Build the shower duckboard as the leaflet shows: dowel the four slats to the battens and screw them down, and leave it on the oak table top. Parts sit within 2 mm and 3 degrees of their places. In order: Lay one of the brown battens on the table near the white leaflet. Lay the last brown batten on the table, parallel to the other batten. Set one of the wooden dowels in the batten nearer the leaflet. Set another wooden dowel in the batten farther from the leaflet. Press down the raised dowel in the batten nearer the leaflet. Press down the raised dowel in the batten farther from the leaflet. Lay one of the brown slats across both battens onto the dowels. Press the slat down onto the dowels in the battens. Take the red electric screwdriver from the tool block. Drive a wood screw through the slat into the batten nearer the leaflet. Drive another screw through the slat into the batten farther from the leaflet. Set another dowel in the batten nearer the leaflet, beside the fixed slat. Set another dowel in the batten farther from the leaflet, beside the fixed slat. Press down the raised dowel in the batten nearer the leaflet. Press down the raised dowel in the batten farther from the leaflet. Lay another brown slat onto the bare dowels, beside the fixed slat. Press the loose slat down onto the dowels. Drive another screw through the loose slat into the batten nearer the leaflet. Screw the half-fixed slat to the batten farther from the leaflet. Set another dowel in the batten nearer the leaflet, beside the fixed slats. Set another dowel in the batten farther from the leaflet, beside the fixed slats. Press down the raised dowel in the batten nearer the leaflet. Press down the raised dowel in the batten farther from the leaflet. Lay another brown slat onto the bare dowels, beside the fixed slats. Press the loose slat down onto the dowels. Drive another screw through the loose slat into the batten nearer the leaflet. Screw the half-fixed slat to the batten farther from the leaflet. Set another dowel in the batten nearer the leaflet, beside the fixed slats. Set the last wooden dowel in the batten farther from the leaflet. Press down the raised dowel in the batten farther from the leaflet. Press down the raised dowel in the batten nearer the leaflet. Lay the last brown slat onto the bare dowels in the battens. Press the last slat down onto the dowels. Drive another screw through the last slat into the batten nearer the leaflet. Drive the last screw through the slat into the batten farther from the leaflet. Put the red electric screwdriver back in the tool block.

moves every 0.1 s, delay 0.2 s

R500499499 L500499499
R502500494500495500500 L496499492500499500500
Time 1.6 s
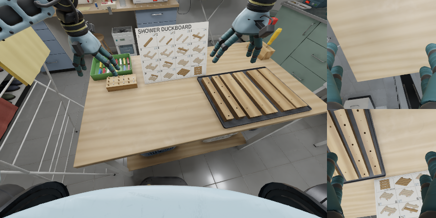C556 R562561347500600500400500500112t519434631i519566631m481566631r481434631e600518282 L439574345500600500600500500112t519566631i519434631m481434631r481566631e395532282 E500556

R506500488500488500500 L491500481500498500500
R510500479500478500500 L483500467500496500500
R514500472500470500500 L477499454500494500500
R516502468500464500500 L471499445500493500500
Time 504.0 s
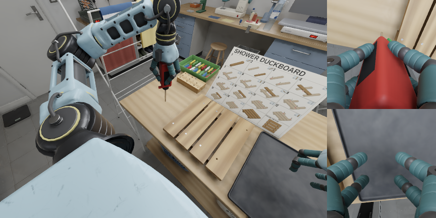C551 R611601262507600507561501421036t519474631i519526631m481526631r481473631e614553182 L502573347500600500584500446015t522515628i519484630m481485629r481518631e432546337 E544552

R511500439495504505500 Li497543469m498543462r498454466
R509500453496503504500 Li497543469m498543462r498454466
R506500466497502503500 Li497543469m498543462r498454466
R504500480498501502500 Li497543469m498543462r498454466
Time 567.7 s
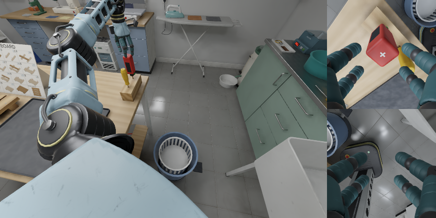C551 R617601236500600500556500417036t519474631i519526631m481526631r481474631e607552160 L450576409500600499557499418052t519534631i519466631m481466631r481535631e434543337 E544552

hold
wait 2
L504489493500498500500
L511481485500496500500
L523482470500494500500
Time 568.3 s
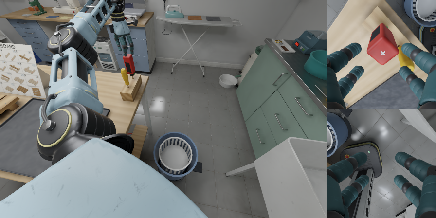C551 R617601236500600500556500417036t519474631i519526631m481526631r481474631e607552160 L450576409499600499557500418052t519534631i519466631m481466631r481535631e435542337 E544552

L535490456500493500500
L542496445500492499500
L546499441499492499500
L547499440499491499500
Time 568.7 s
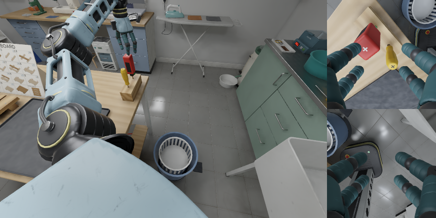C551 R617601236500600500556500417036t519474631i519526631m481526631r481474631e607552160 L459571398499600500563501422052t519534631i519466631m481466631r481535631e427544334 E544552

L547500440498491499500
L547503440498491499500
L545509442498491499500
L541524447499491499500
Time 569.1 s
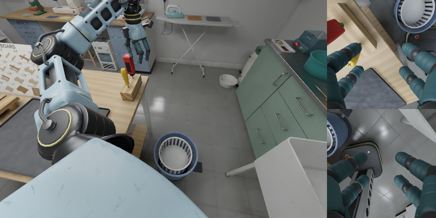C551 R617601236500600500556500417036t519474631i519526631m481526631r481474631e607552160 L476570378499600501570501429052t519534631i519466631m481466631r481534631e424546332 E544552

L536538453499491499500
L532550458499492499500
L529553462498492498500
L525550466498493498500
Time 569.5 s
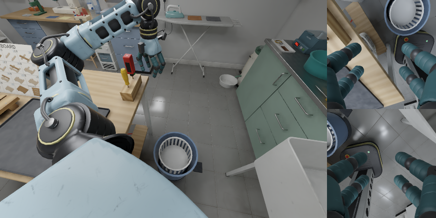C551 R617601236500600500556500417036t519474631i519526631m481526631r481474631e607552160 L490580361499600501578502437052t519534631i519466631m481466631r481534631e424548332 E544552

L521542472499494498500
L516532479499495499500e507501503
L511522485e505500503
L505512491500498499500e504498501
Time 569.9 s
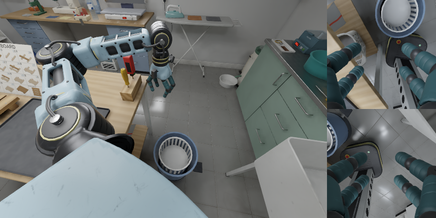C551 R617601236500600500556500417036t519474631i519526631m481526631r481474631e607552160 L499596350499600500583501444052t519534631i519466631m481466631r481534631e426550334 E544552

hold
hold
hold
hold
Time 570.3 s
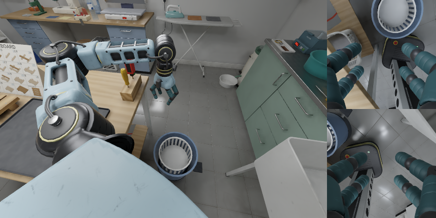C551 R616601236500600500556500417036t519474631i519526631m481526631r481474631e607552160 L501601347500600500584500446052t519534631i519466631m481466631r481534631e426549334 E544552

hold
hold
L499500500
hold
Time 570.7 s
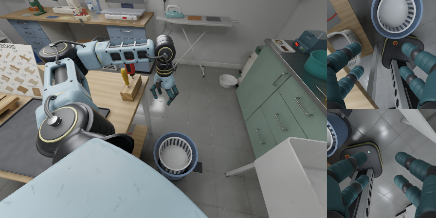C551 R617601236500600500556500417036t519474631i519526631m481526631r481474631e607552160 L501601347500600500584500446052t519534631i519466631m481466631r481534631e426549334 E544552

L499500500
hold
hold
hold
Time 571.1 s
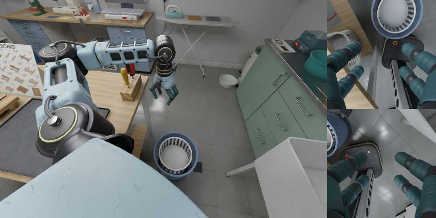C551 R617601236500600500556500417036t519474631i519526631m481526631r481474631e607552160 L501601347500600500584500446052t519534631i519466631m481466631r481534631e426549334 E544552

done
